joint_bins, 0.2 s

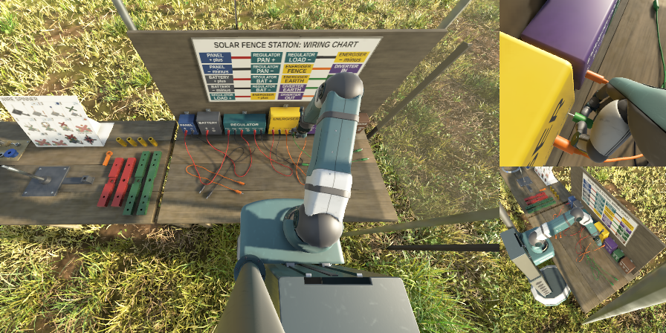R joints 12 59 96 8 93, 630 -83 66, 37 54 -76, -4 -81 -59, 1, tips 16 35 105, 19 57 107, 7 45 63. Torso joints 786. Base. Head 0 64. Camera 2 173 896, 44 0 -90, 0 -100 0

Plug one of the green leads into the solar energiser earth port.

128 127 132 125 128 0 127 122 132 126 134 132 128 129 128 128 128 128 128 128 128
